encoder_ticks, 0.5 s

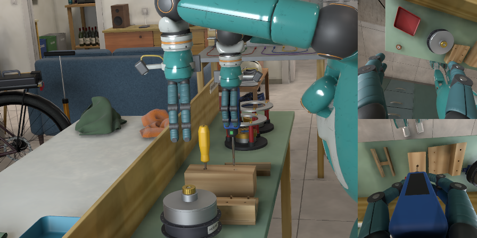R joints 97 41 -67 109 96 -94 9, 378 -27 216, 1 1 -100, 18 98 1, 35, tips 0 -26 144, 12 26 146, -12 26 146. L joints 106 83 -81 82 -73 101 -67, 477 402 330, -1 0 -100, 0 -100 0, 126, tips 0 75 145, 12 -74 147, -12 -74 147. Torso joints 481. Base. Camera 385 1495 637, 9 -96 -26, -100 -7 -7
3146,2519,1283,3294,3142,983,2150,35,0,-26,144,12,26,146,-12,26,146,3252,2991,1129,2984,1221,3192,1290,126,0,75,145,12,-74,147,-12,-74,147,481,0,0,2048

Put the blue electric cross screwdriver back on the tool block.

3134,2512,1273,3304,3126,993,2162,20,0,5,131,12,0,137,-12,1,138,3252,2991,1129,2984,1221,3192,1290,126,0,75,145,12,-74,147,-12,-74,147,481,0,0,2048
